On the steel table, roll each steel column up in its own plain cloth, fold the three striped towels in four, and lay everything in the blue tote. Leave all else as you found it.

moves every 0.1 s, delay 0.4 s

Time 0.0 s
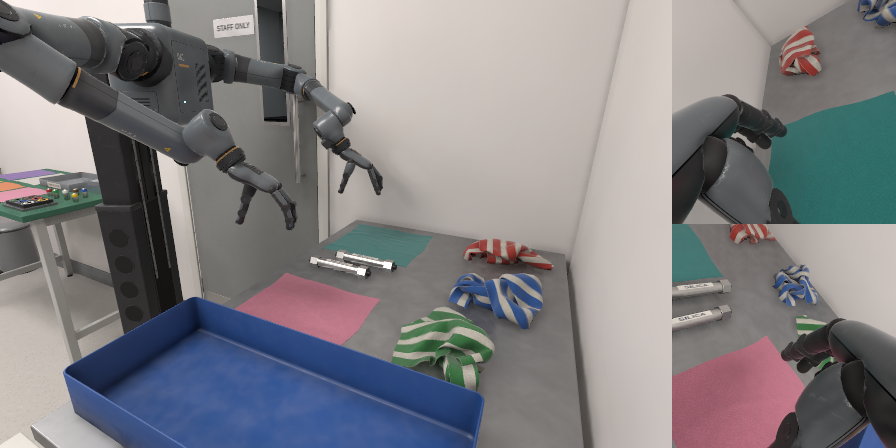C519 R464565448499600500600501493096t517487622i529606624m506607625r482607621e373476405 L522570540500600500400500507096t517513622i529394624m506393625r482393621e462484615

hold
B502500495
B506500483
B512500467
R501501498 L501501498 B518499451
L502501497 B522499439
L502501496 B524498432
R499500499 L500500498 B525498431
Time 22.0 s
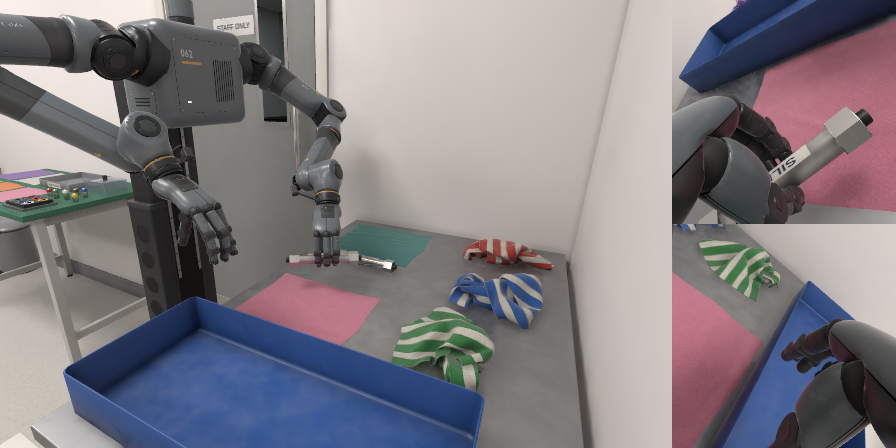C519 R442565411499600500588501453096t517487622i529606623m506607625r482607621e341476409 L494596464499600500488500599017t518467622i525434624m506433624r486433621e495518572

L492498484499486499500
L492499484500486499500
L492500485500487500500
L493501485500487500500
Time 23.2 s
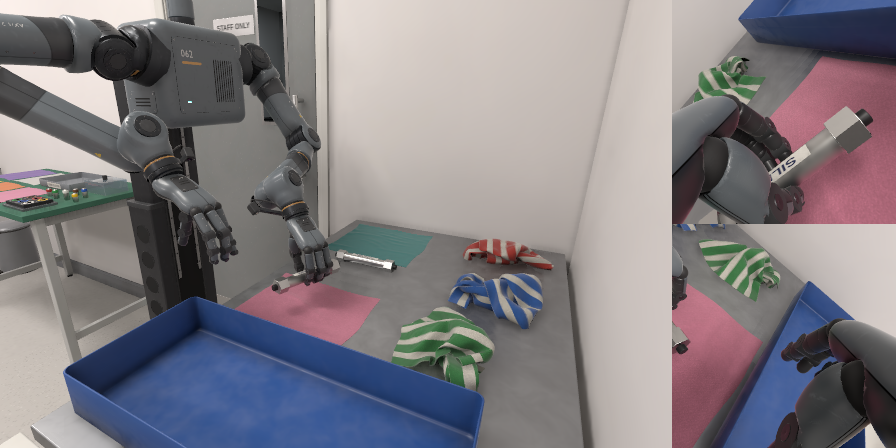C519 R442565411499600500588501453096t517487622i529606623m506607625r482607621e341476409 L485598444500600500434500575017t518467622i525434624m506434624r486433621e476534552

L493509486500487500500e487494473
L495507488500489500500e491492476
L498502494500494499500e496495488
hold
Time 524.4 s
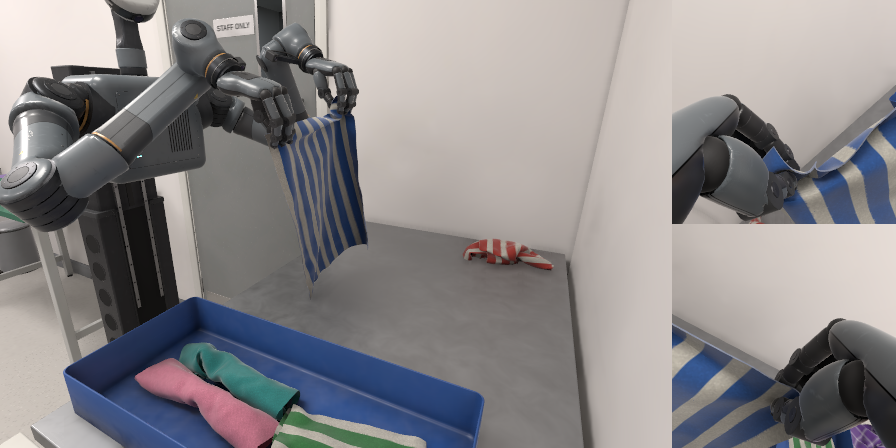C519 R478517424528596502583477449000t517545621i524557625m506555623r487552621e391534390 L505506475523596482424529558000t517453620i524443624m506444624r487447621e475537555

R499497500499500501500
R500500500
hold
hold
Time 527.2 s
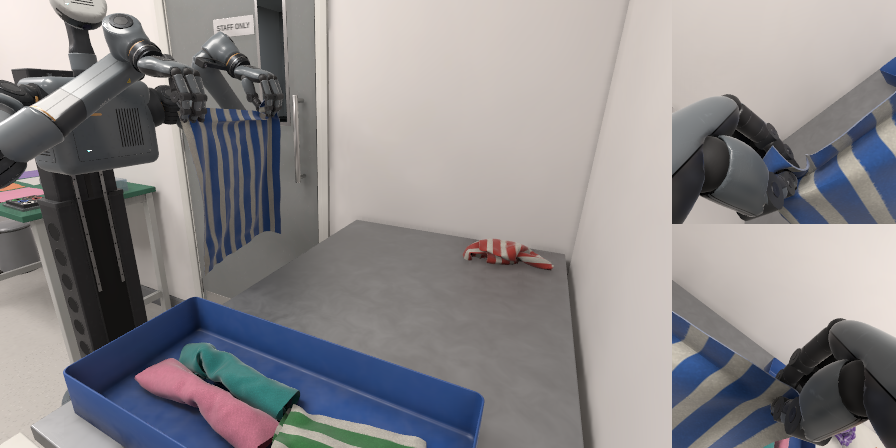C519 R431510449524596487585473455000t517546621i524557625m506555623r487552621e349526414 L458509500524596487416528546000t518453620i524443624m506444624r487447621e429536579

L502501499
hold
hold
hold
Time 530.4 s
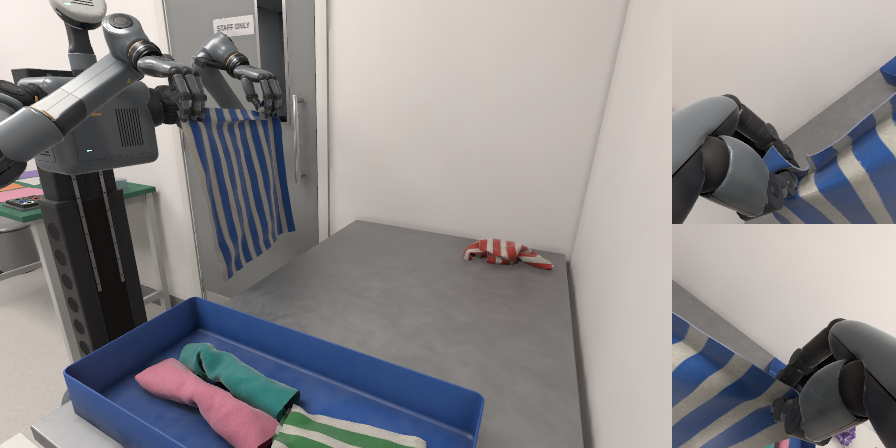C519 R430509449524596487585473455000t517546621i524557625m506555623r487552621e349525414 L457508501524596487416528546000t518453620i524443624m506444624r487447621e429536579

hold
hold
hold
hold
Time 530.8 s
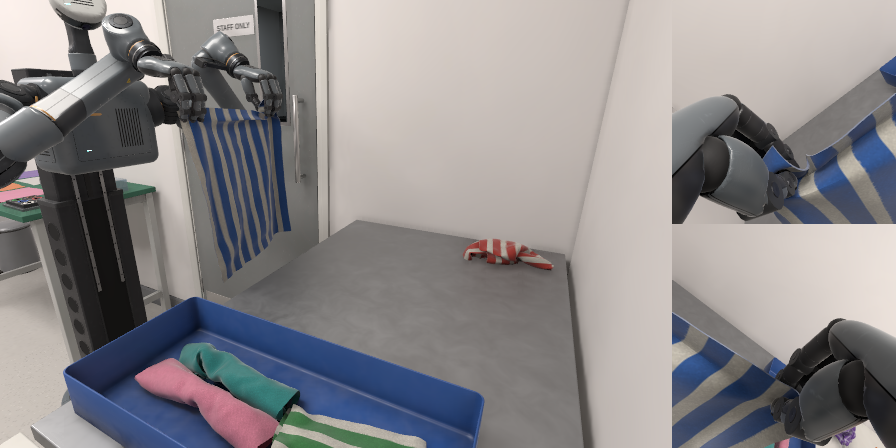C519 R430509449524596487585473455000t517546621i524557625m506555623r487552621e349525414 L457508501524596487416528546000t518453620i524443624m506444624r487447621e429536579

hold
hold
hold
hold
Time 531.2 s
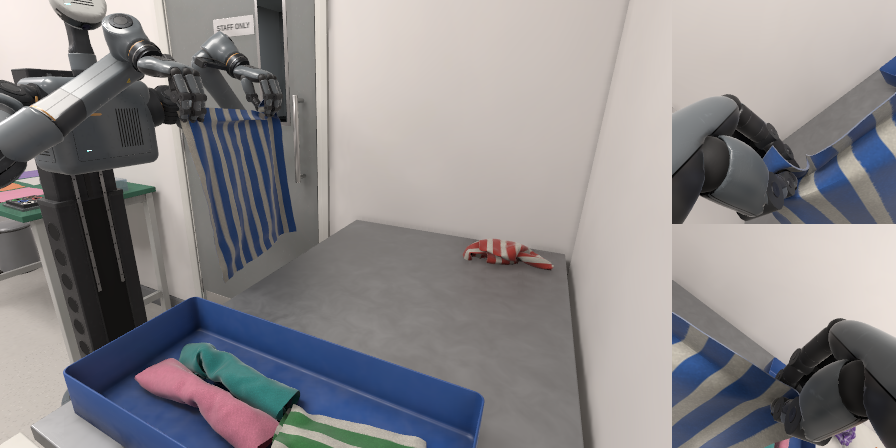C519 R430509449524596487585473455000t517546621i524557625m506555623r487552621e349525414 L457508501524596487416528546000t518453620i524443624m506444624r487447621e429536579

hold
hold
hold
R499516499501500502500 L500516500501500502500
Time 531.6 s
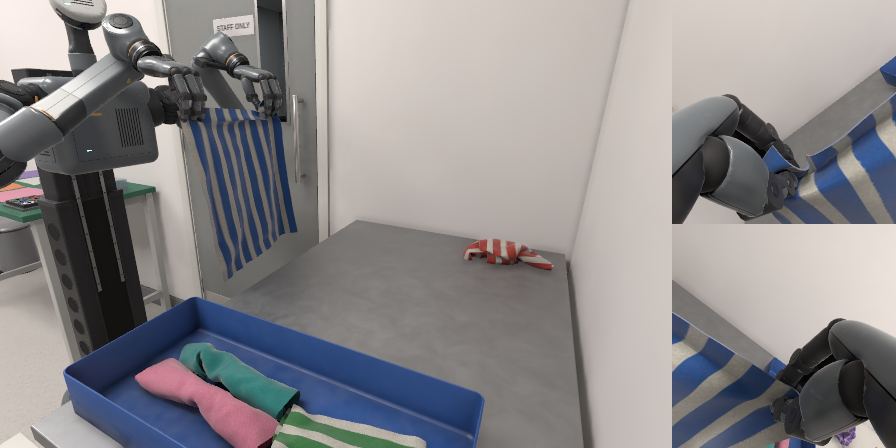C519 R430509449524596487585473455000t517546621i524557625m506555623r487552621e349525414 L457508501524596487416528546000t518453620i524443624m506444624r487447621e429536579

R499533499502500503500 L500533499502500503500
R500540499502500504500 L501540499503500504500
R501539498502500504500 L501539500503500504500
R500538499503500505500 L501539500502500505500
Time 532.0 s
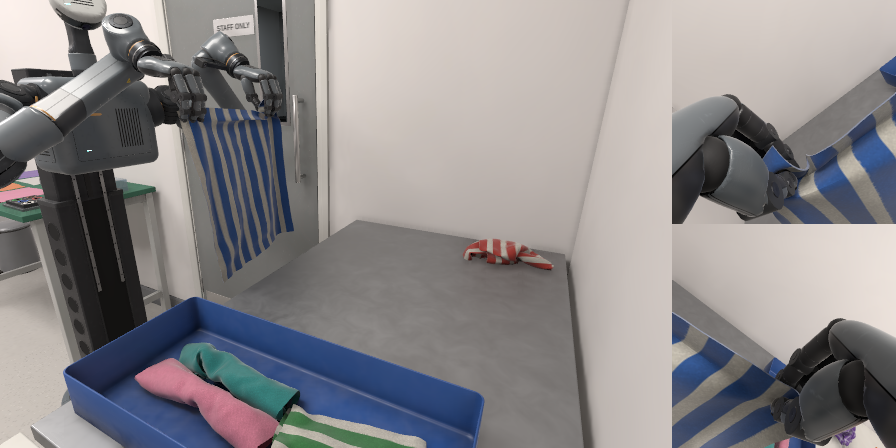C519 R430509449524596487585473455000t517546621i524557625m506555623r487552621e349525414 L457508501524596487416528546000t518453620i524443624m506444624r487447621e429536579

R500538499503500504500 L500539500502499505500
R500538500502500504500 L500538500502499504500
R500538499502501504500e488511501 L500539500503500504500
R501537500502500504500e488510501 L501538500502500504500
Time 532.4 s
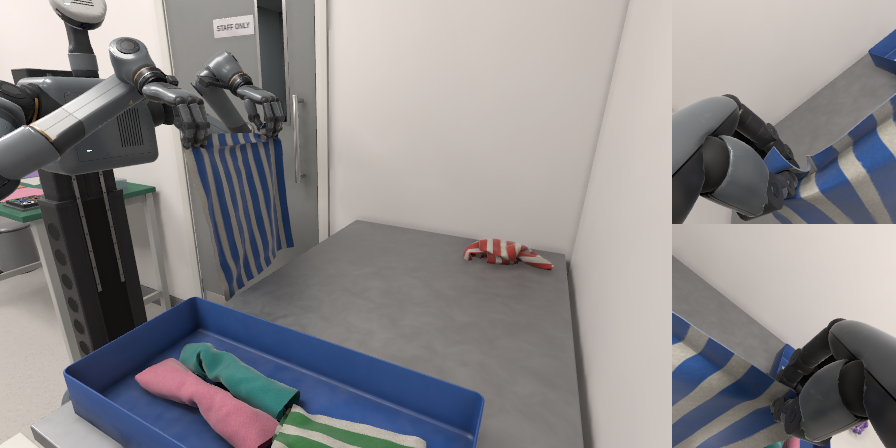C519 R430527449518598490586480454000t517546621i524557625m506555623r487552621e342535414 L458526501518598491414520547000t518453620i524443624m506444624r487447621e423545585

R501538499502500504500e488511502 L501538500502500504500
R500538500502500504500e489512503 L500538500502500504500
R500538500502500504500e490511503 L500538500503500504500
R502538499503500504500e492510504 L502538500503500504500
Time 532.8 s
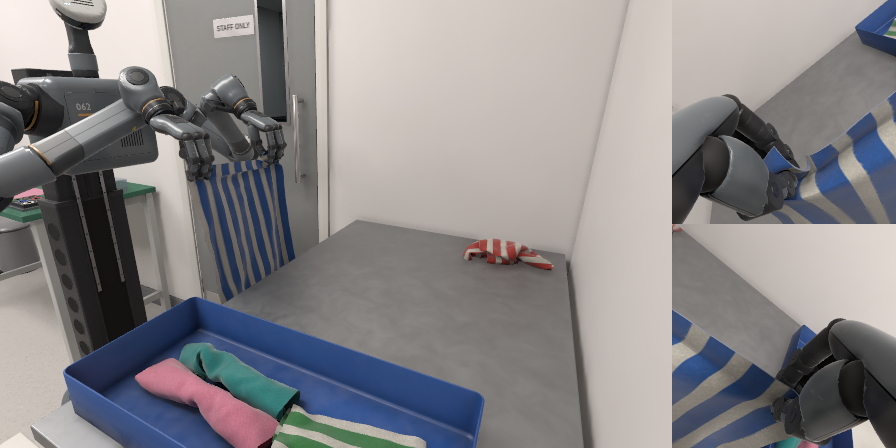C519 R429544449512599494587487453000t517546620i524557625m506555623r487552621e337540415 L457543501511599494413513547000t518453620i524443624m506444624r487447621e417551589

R503539498503500504500e493510504 L503538499502500504500
R504538498502500504500 L504539498502500503500
R505537497502500504500 L505538497502500503500
R506535497502500504500 L505535497502500504500
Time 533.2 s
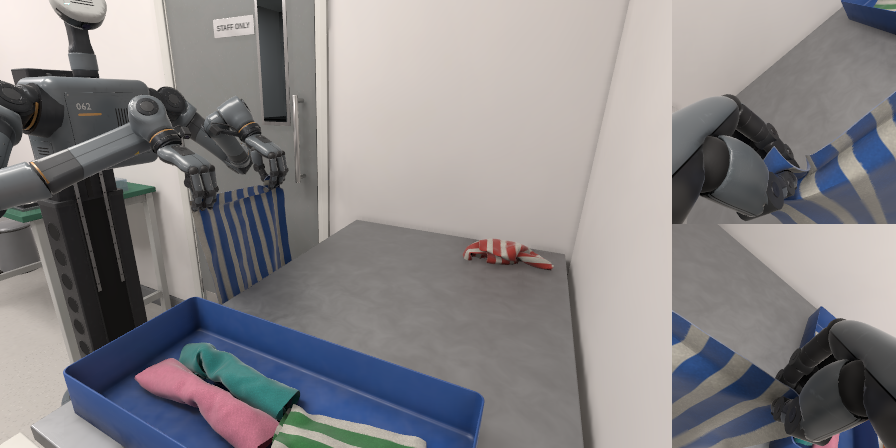C519 R429558449506600496588493453000t517546620i524557625m506555623r487552621e333544416 L457558501506600497412507547000t518453620i524443624m506444624r487447621e414554592

R507532496502500504500 L507531497502500504500
R509529495503500504500 L509529495502500505500
R511526493503500505500 L512526493503500505500e505499490
R515523492503500505500 L515523492503500505500e508497487
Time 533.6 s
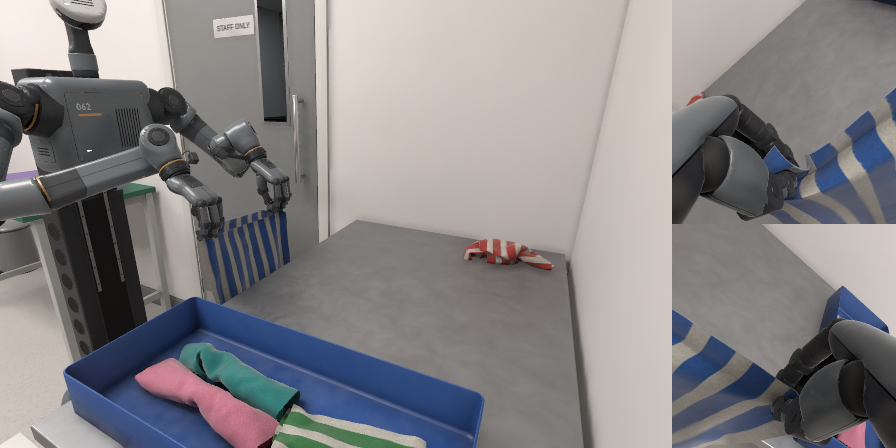C519 R431575448500600500588500453000t517546620i524557625m506555623r487552621e331548418 L459575500500600500412500547000t518453620i524443624m506444624r487447621e410557592

R518521491503500505500 L517521491503500505500
R519517490503500505500 L518517490503500505500
R519515489503500505500 L519514489502500505500
R519512489502500504500 L519512489502500504500
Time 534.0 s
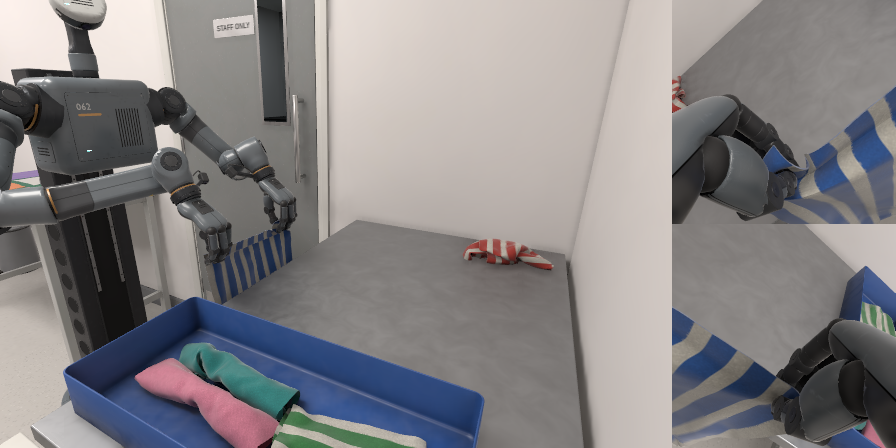C519 R434588446493600504588508453000t517546620i524557625m506556623r487552621e333550421 L462587498493600504412492547000t518453620i524443624m506444624r487447621e410558589

R519510490502500504500 L518511490502500504500
R519509490502500504500 L519509490502500504500
R519508490502500503500 L519508489502500503500
R520506489502500503500 L520506489502500503500
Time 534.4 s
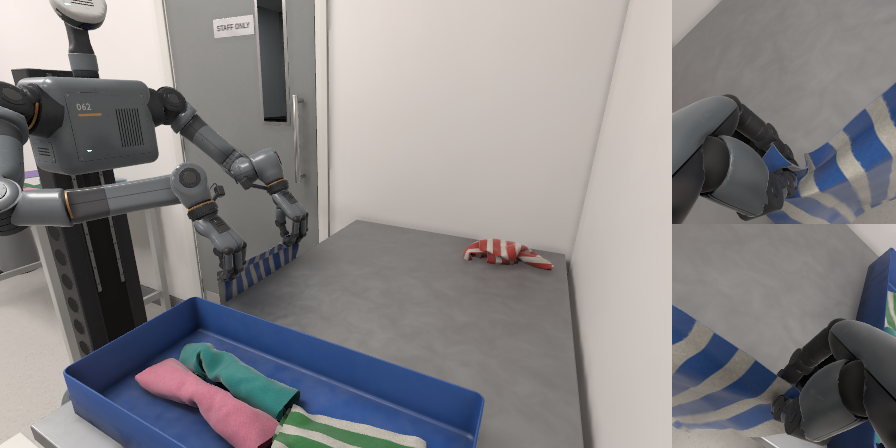C519 R442596442484598508587518453000t517546620i524557625m506556623r487552621e341550424 L470595494485598508413483547000t518453620i524442624m506444624r487447621e414556581

R520503489502500503500 L519504490502500503500
R512501493501500502500 L512501493501500502500
hold
hold
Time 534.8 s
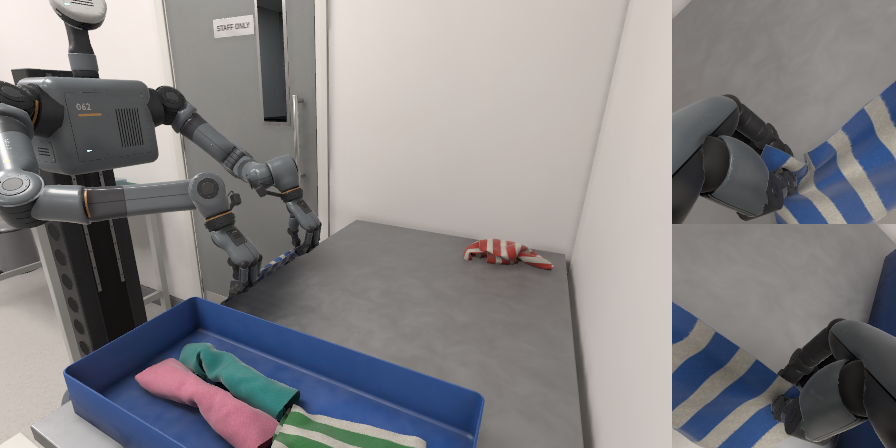C519 R451601437478597512585525454000t517546620i524557625m506556623r487552621e352546429 L479600489478597512415475546000t518453620i524442624m506444624r487447621e419552568

hold
R500500500
hold
L501501499
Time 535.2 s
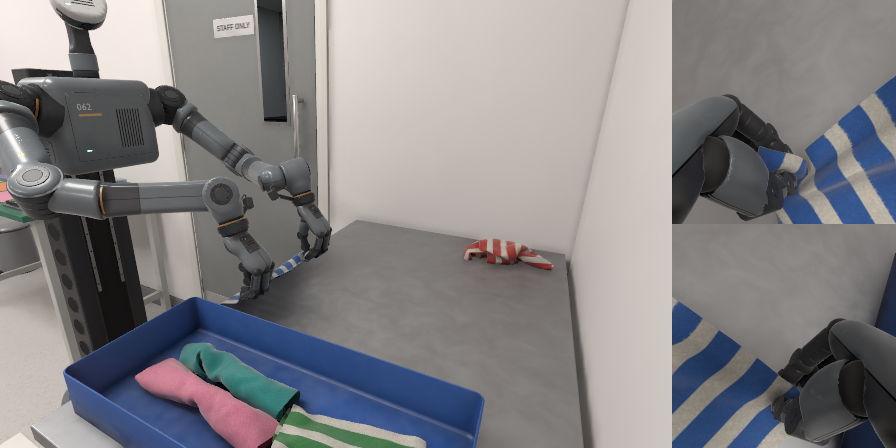C519 R455602435475596514584529455000t517546620i524557625m506556623r487552621e356544431 L484601486475596513416471546000t518453620i524442624m506444624r487447621e421550564

hold
hold
hold
hold
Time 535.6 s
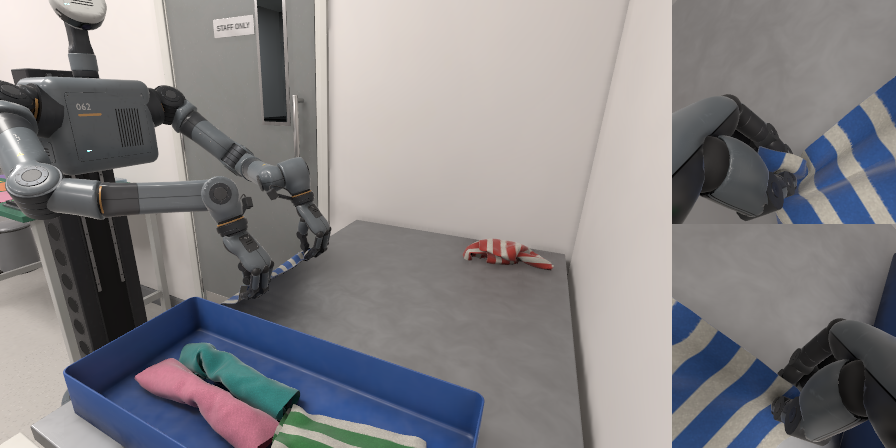C519 R455602435475596513584528454000t517546620i524557625m506556623r487552621e356544431 L483601487475596513415472545000t518453620i524442624m506444624r487447621e421550564

hold
hold
hold
hold
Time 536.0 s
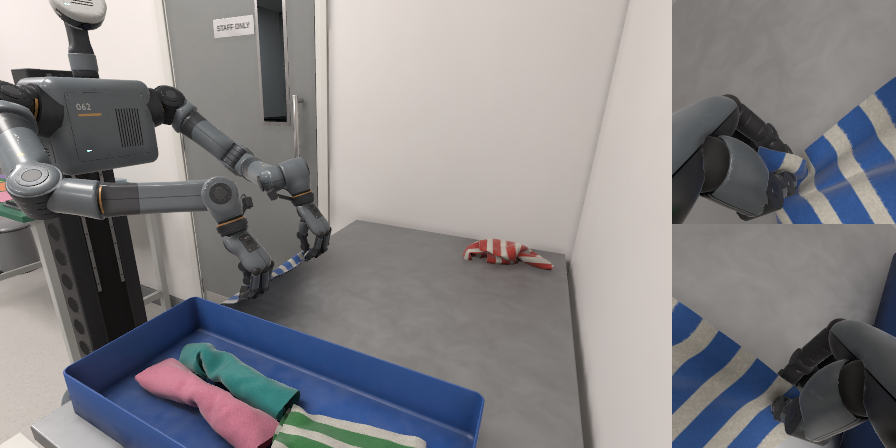C519 R455602435475596513584528454000t517546620i524557625m506556623r487552621e356544431 L483601486475596513415472546000t518453620i524442624m506444624r487447621e421550564

hold
B503500500
B510500500
B520500500
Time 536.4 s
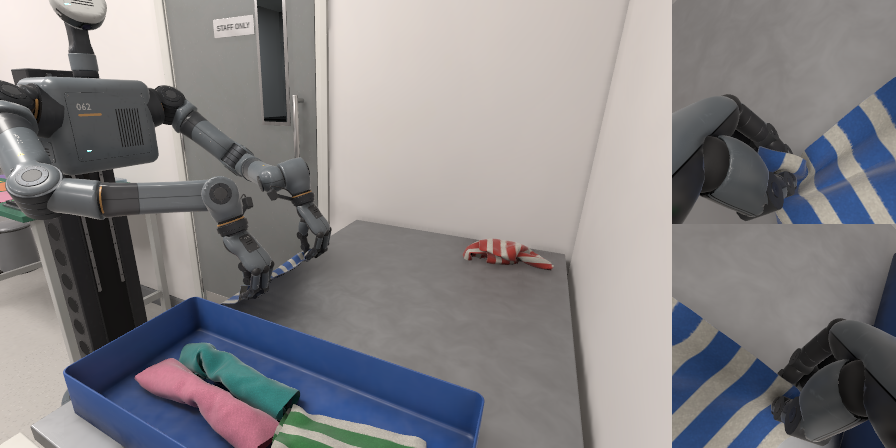C519 R455602435475596513584528454000t517546620i524557625m506556623r487552621e356544431 L483601486475596513415472546000t518453620i524442624m506444624r487447621e421550564

B530500500
B539500500
B547500500
B553500500
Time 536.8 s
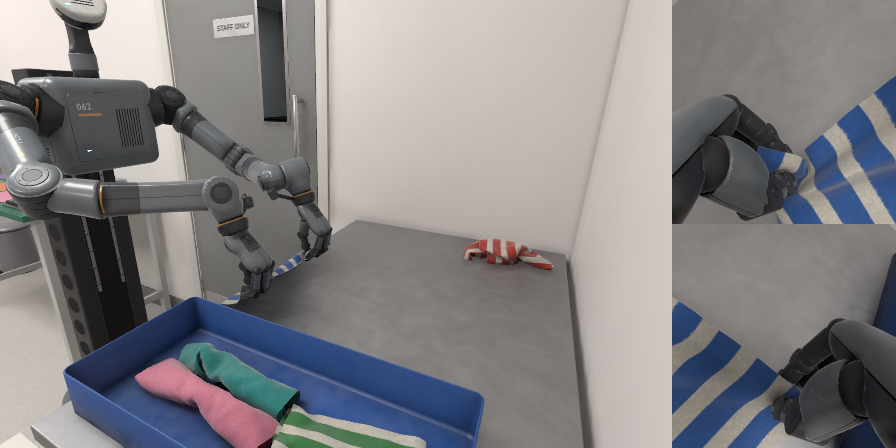C519 R457601434476596513585528454000t517546620i524557625m506556623r487552621e360544429 L485600485476596513415472546000t518453620i524442624m506444624r487447621e425550562

B558500500
B561500500
B563500500
B563500500
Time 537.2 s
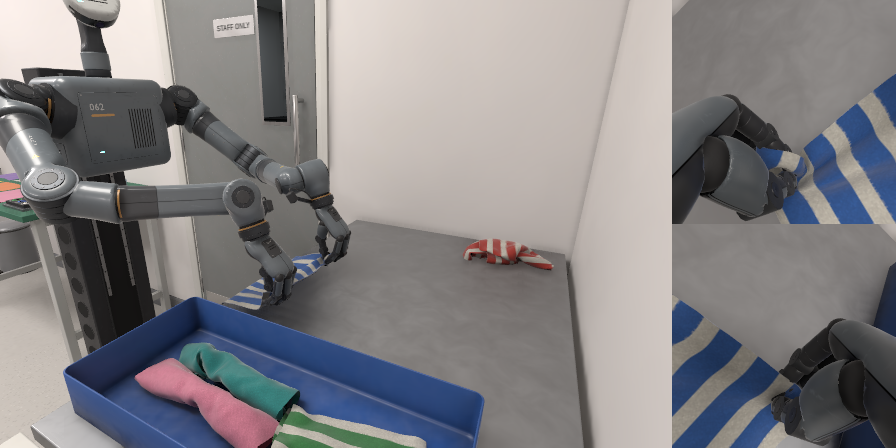C519 R471602426475596513584528454000t517546620i524557625m506556623r487552621e372544423 L499601478475596513415472545000t518453620i524442624m506444624r487447621e436550556

B561500500
B557500500
B552500500
B546500500
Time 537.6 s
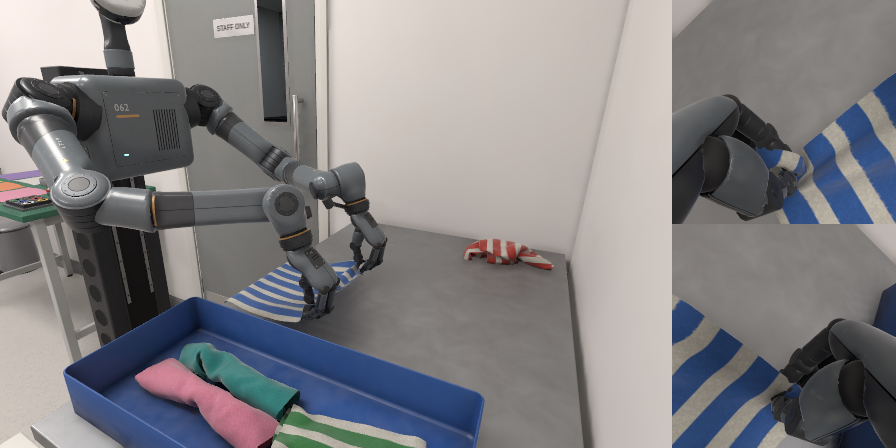C519 R497602412475596513584528454000t517546620i524557625m506556623r487552621e401544407 L525601464475596513415472545000t518453620i524442624m506444624r487447621e465550540

B538500500
B529500500
B520500500
B510500500
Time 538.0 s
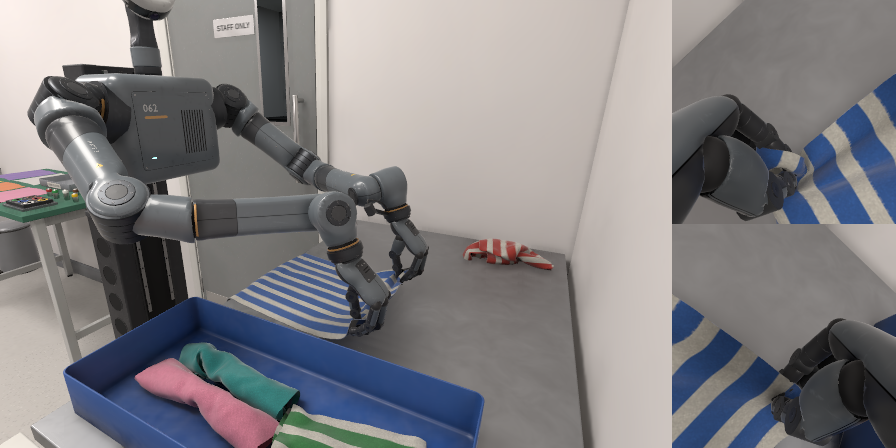C519 R516602402475596513584528454000t517546620i524557625m506556623r487552621e417544399 L544601454475596513416472545000t518453620i524442624m506444624r487447621e481550531

hold
hold
B500500500
hold
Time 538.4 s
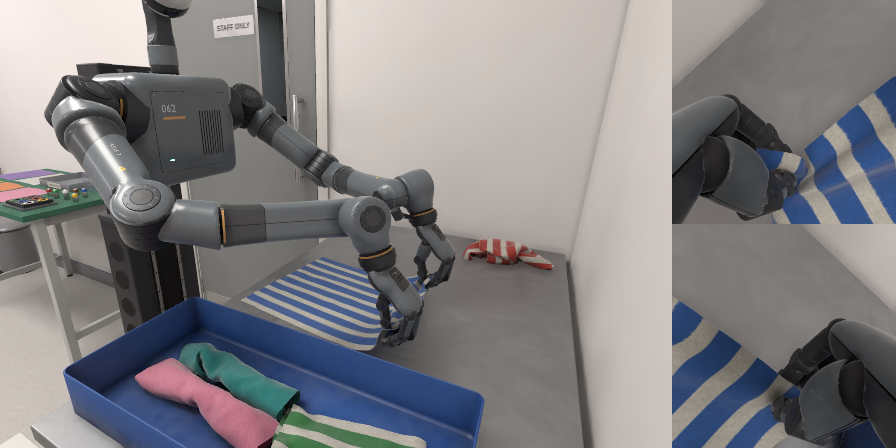C519 R528602395475596514584529454000t517546620i524557625m506556623r487552621e429544392 L556601447475596513416472545000t518453620i524442624m506444624r487447621e493550525

hold
hold
hold
hold
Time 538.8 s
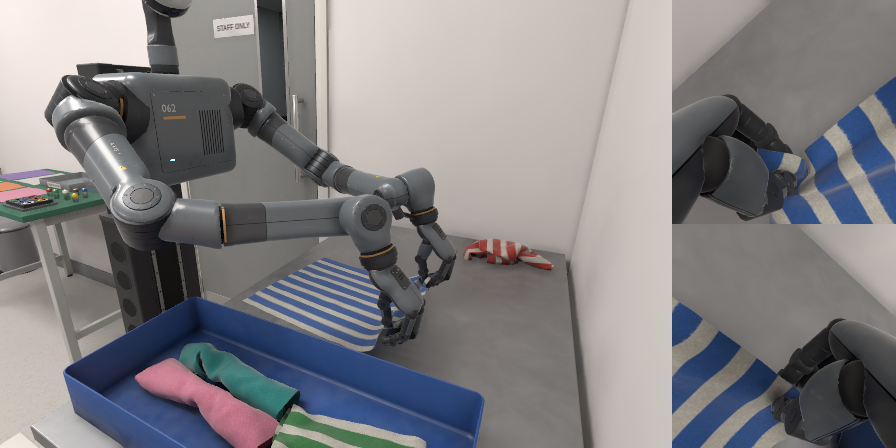C519 R528601396475596513584528454000t517546620i524557625m506556623r487552621e429544392 L556601447475596513415472546000t518453620i524442624m506444624r487447621e494550525

hold
hold
R505499497499500498500 L504499498499500498500
R509497495498500496500 L507497497498500496500
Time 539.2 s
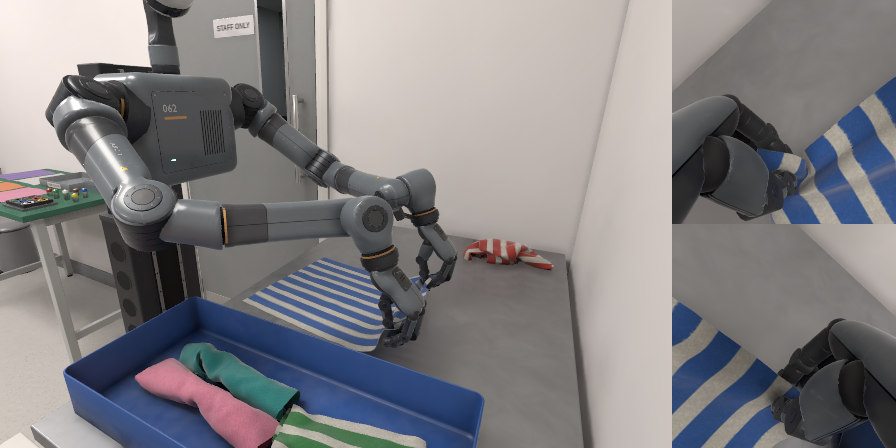C519 R528602395475596513584528454000t517546620i524557625m506556623r487552621e429544392 L557601447475596513415472545000t518453620i524442624m506444624r487447621e494550525

R511496495497500495500 L507496496497500495500
R511496495497500495500 L507496496497500495500
R511497494497500495500 L508497496497500495500
R511496494497500494500 L508496496497500494500
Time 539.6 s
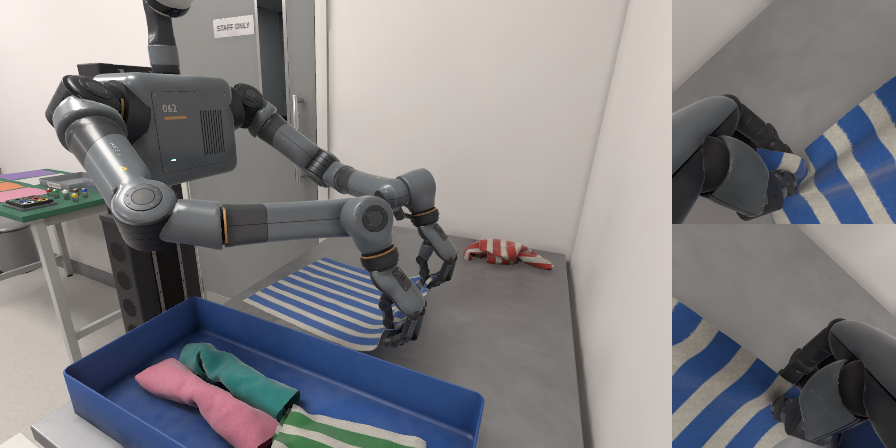C519 R529602395476596513585527454000t517546620i524557625m506556623r487552621e429544392 L557601447476596513415473546000t518453620i524442624m506444624r487447621e494550525

R511496494497500495500 L508496496498500495500
R512496493498500496500 L508496495498500496500
R513495494498500496500 L509495495498500496500
R512495493497500495500 L509495495497500496500
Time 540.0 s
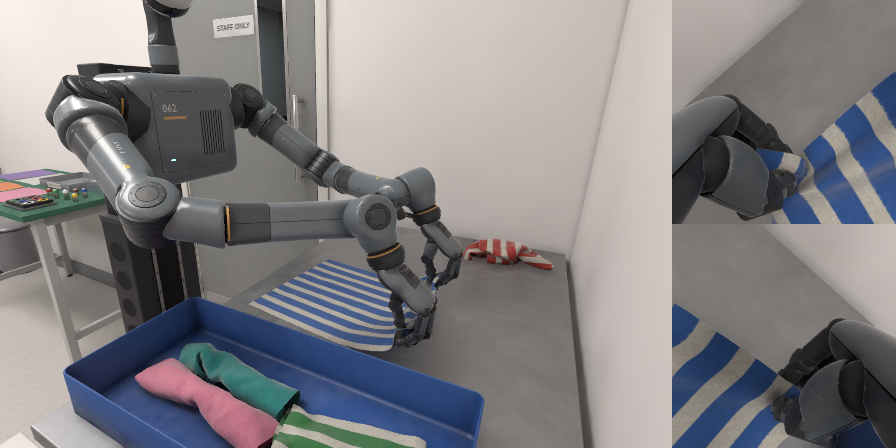C519 R534600392483598509586519453000t517546620i524557625m506556623r487552621e431543393 L561599445483598509414481547000t518453620i524442624m506444624r487447621e494550525

R509494495497500495500 L507494496497500496500
R505492497498500496500 L504492498498500496500
R498488501 L498489502
R492484505 L493485505
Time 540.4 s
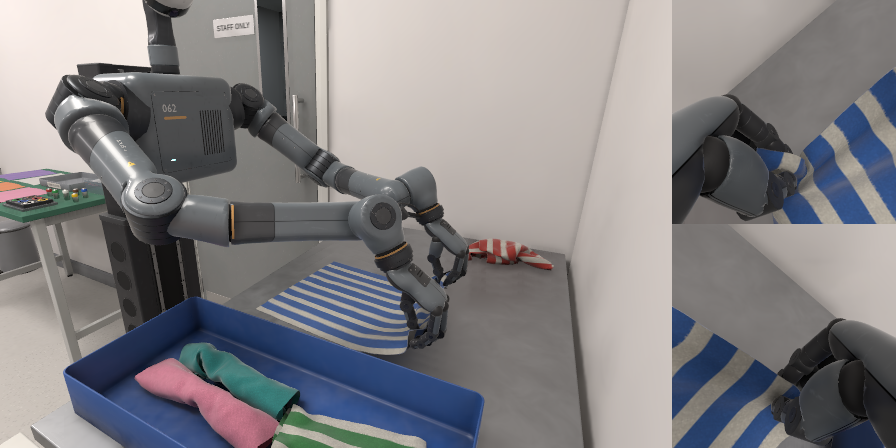C519 R541598389491599505588510453000t517546620i524557625m506556623r487552621e433542394 L565597442491599505412490547000t518453620i524442624m506444624r487447621e494549524

R485480509 L487480509
R479477512 L483476512
R476477514501500501500e484500485 L480476513501500501500
R476478515 L480477514
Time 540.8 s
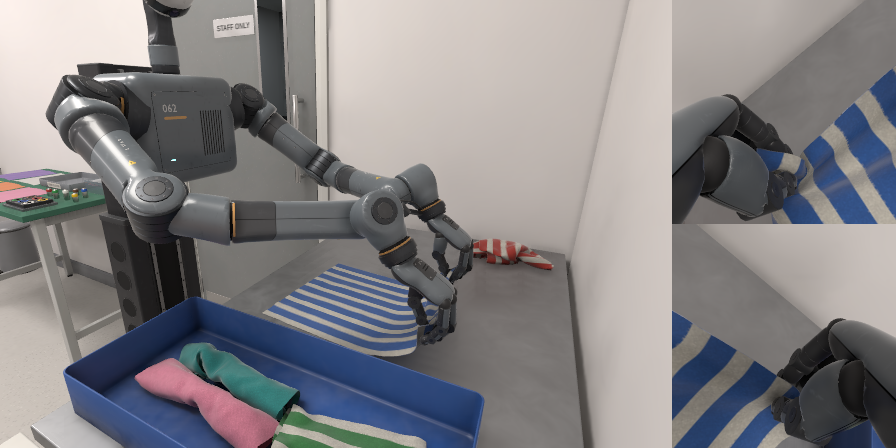C519 R542594388495600502588505453000t517546620i524557625m506556623r487552621e431542392 L566593442495600503412494547000t518453620i524443624m506444624r487447621e494550526

R477481515501500502500 L481481513501500502500
R478484514501500503500 L483484513501500503500
R478485514501500503500 L483485513502500503500
R477485515501500503500 L482485513
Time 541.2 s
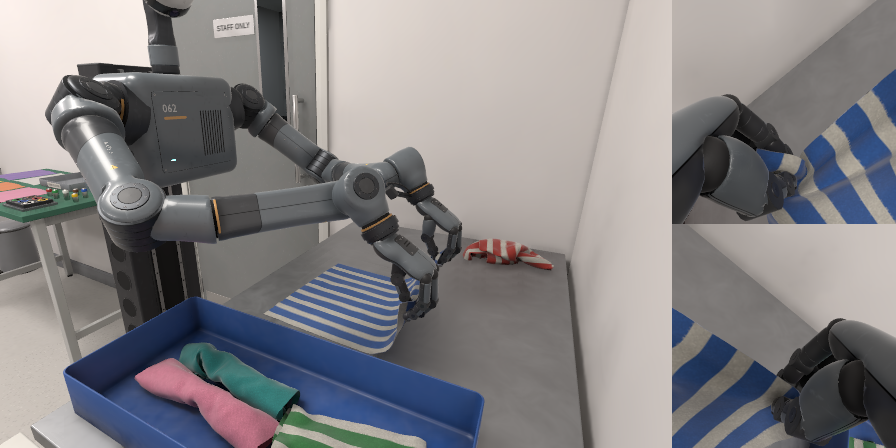C519 R533584394495600503588505453000t517546620i524557625m506556623r487552621e424543386 L559584447495600503412494547000t518453620i524443624m506444624r487447621e493551534

R475487516502500503500 L481487513501500502500e499499513
R474489517502500503500 L481488514501500503500
R475492517501500503500 L480492515502500503500
R475496517501500503500 L481496515502500502500
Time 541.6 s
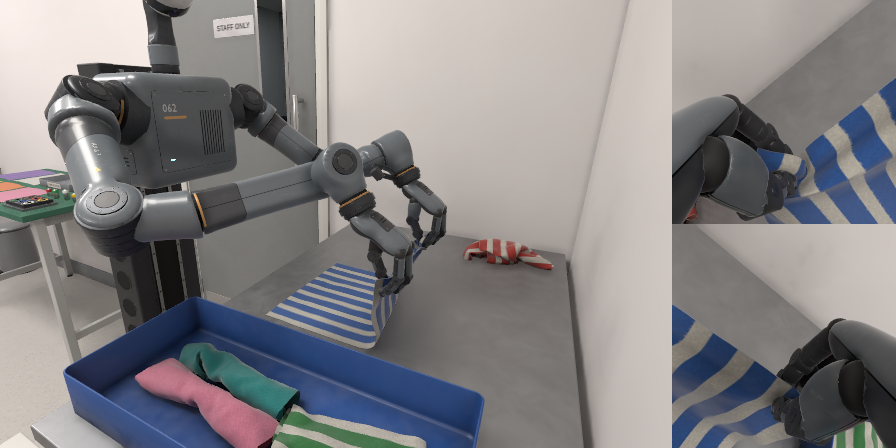C519 R525578399493600504588508453000t517546620i524557625m506556623r487552621e421543384 L552577452493600504412492547000t518453620i524443624m506444624r487447621e492551538

R473501518502500503500 L480501515502500503500
R471507519502500503500e487507498 L479506516502500503500
R471513520501500504500e486508499 L478512517502500503500
R471517521501500504500e485510501 L478517517502500503500
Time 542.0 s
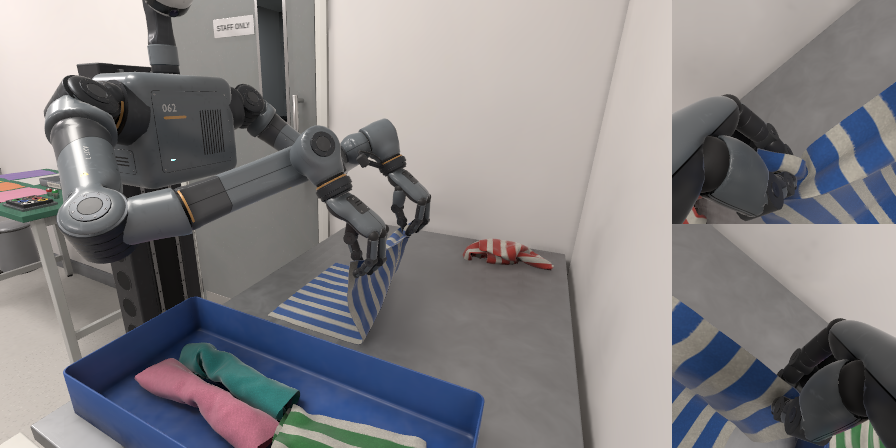C519 R514573406490599506587512453000t517546620i524557625m506556623r487552621e416545382 L543572458490599505413488547000t518453620i524442624m506444624r487447621e491552544

R472519520502500503500 L479519517502500503500
R474519518502500503500 L481520515502501503500
R476518516501502502500 L483519513501502502500
R478517514500504500500 L484517512500504500500
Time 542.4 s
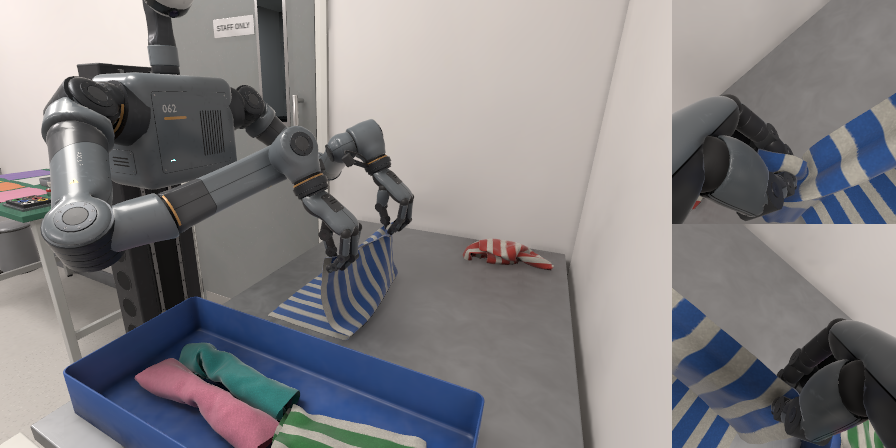C519 R502576415486599508587516453000t517546620i524557625m506556623r487552621e410549381 L534575464486599508413484547000t518453620i524442624m506444624r487447621e487555551

R480518513499504499500 L485517512499505499500
R482518512499504499500 L486518511499504498500
R483518511499505499500 L487519510499504498500m500505498
R485518509499505499500 L489518508500504499500
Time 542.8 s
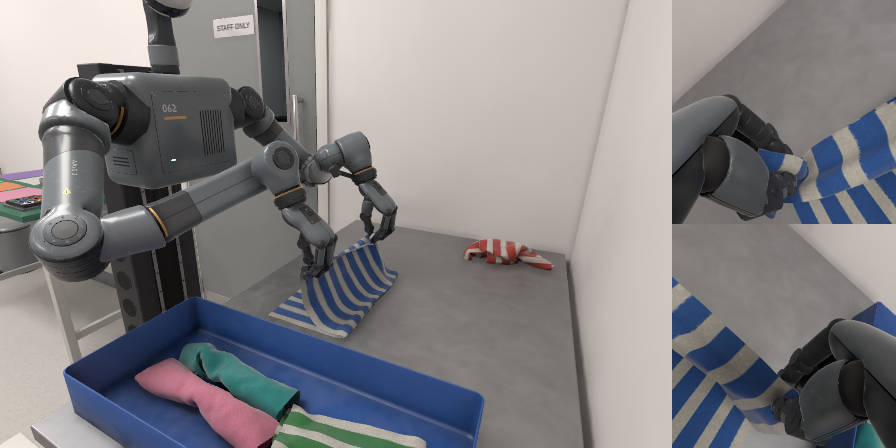C519 R490584423483598510586520452000t517546620i524557625m506556623r487552621e403554383 L525583471483598510414480547000t518453620i524442624m506444624r487447621e480558558

R491511505 L494511505500503500500
hold
hold
hold
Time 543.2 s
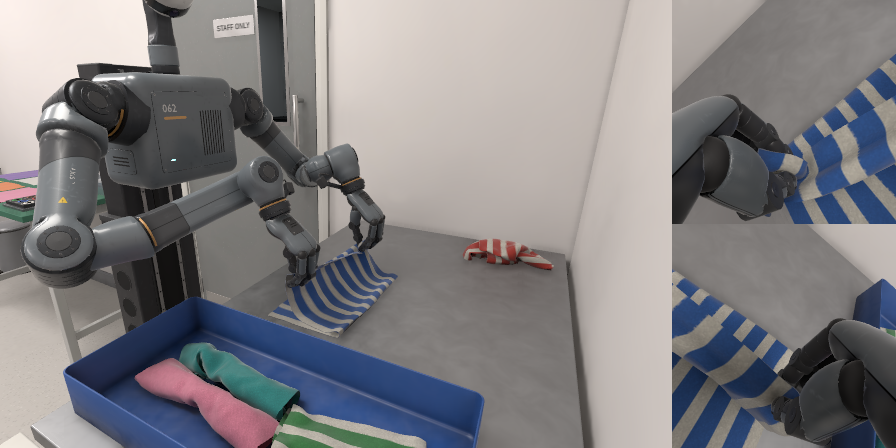C519 R481592429486598510582517446000t517546620i524557625m506556623r487552621e395559386 L518592476486599509418483554000t518453620i524443624m506444624r487447621e471559567

R498503501498499496500 L496504503498499496500
R495506503495498493500 L491507507495499492500
R493507503494498491500 L489508508494499491500
R494507503494498491500 L490507508494498491500
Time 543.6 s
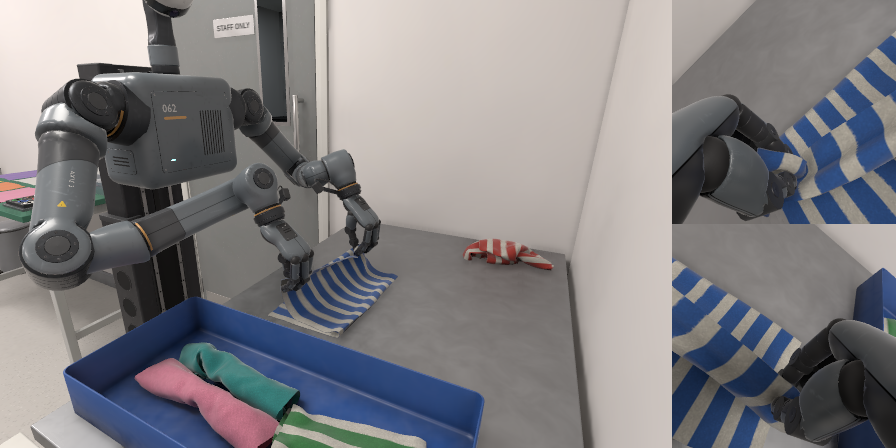C519 R480594430486599509581517445000t517546620i524557625m506556623r487552621e394559386 L517594476486598509419483556000t518453620i524443624m506444624r487447621e471559568

R495508502494498491500 L491508507495498491500e477499517
R495508502494498491500 L491509506495498491500e476498516
R495508502495498491500 L491508506494498491500
R495508503495497491500 L491508506494498490500
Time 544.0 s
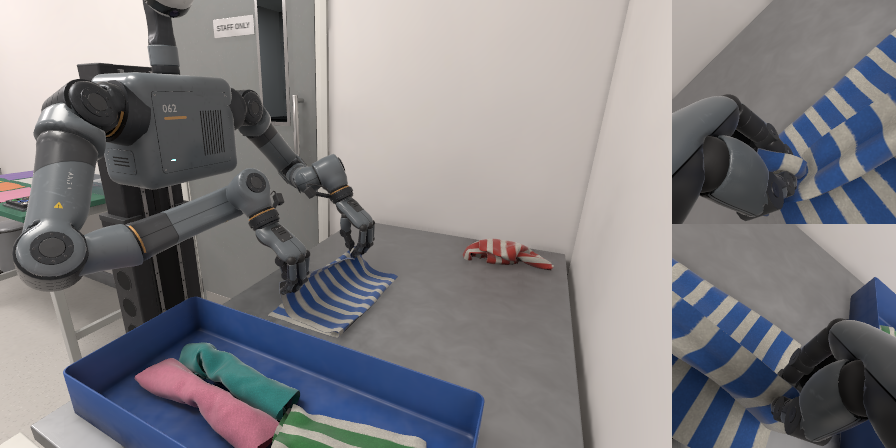C519 R478597431496600503584505446000t517546620i524557625m506556623r487552621e389560385 L513596479496600503417495555000t518453620i524443624m506444624r487447621e461560575

R494508503494498491500 L492509506494498490500
R494508502494499490500e491500499 L493509505494498490500
R495508502494499490500e492500499 L493508505494499490500
R495509502494499490500e492501501 L493509505494499490500
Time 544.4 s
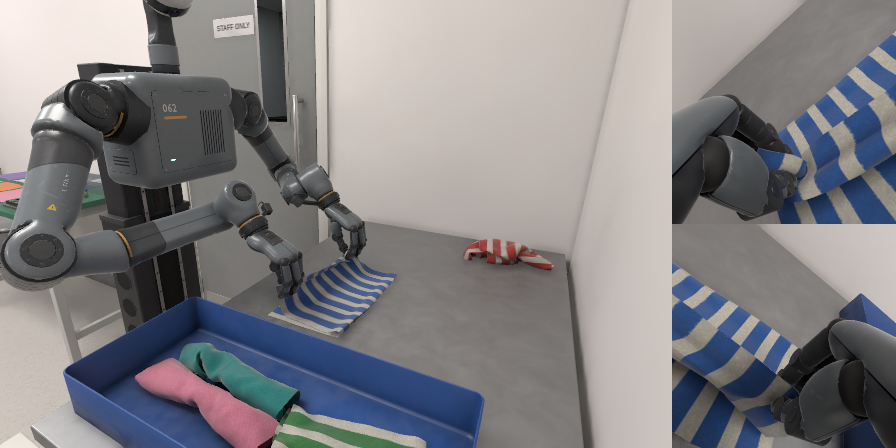C519 R476600432509599495585489449000t517546620i524557625m506555623r487552621e384560385 L510600481509599494415511552000t518453620i524443624m506444624r487447621e450559581

R495509503494499490500 L494508505494498490500r500501500
R495509502494499489500 L494509505494498489500
R495509502494499489500 L495509504494498489500
R495509501494499491500 L495508503494498491500
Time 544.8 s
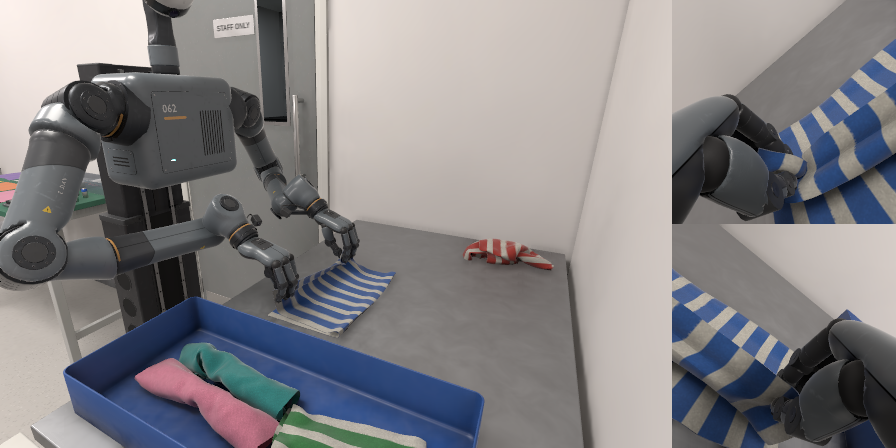C519 R474603433522597488584475452000t517546620i524557625m506555623r487552621e381560385 L507603482522597487417525549000t518453620i524443624m506444624r487447621e440560583

R498505501496499494500 L497506502497499494500
R500502500
hold
hold
